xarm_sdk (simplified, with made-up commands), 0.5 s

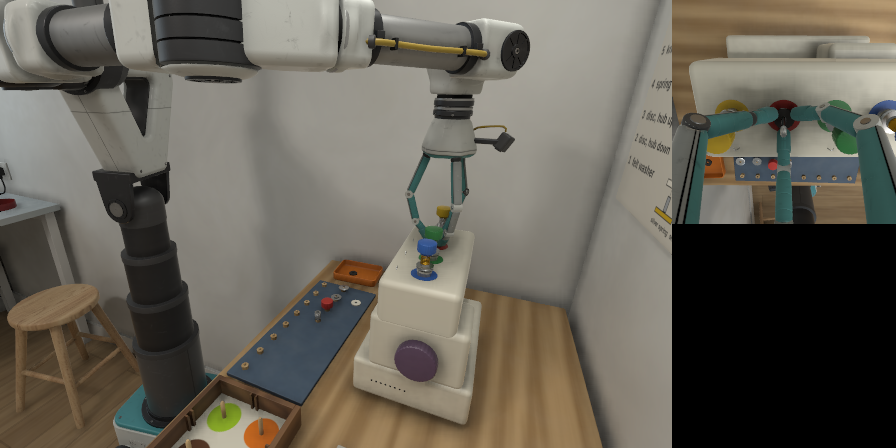R 667 -62 250, 0 0 -100, -66 -75 0, 17, tips 0 -14 200, 13 7 200, -13 7 200. Base. Camera 615 -671 500, -20 91 -36, 98 22 1
arm.set_servo_cartesian([667.2, -62.2, 250.2, -180.0, -0.1, -41.1])
arm.set_gripper_position(80)
arm.move_thumb(0.0, -14.1, 200.0)
arm.move_index(12.7, 7.5, 199.8)
arm.move_middle(-13.3, 7.3, 200.0)
base.move(0.0, 0.0, 0.0)

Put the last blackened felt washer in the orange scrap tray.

arm.set_servo_cartesian([666.5, -61.9, 250.1, -180.0, -0.1, -41.1])
arm.set_gripper_position(0)
arm.move_thumb(0.0, 0.2, 195.4)
arm.move_index(-3.4, -1.7, 193.7)
arm.move_middle(3.2, -2.0, 193.8)
base.move(-0.1, 0.0, 0.0)
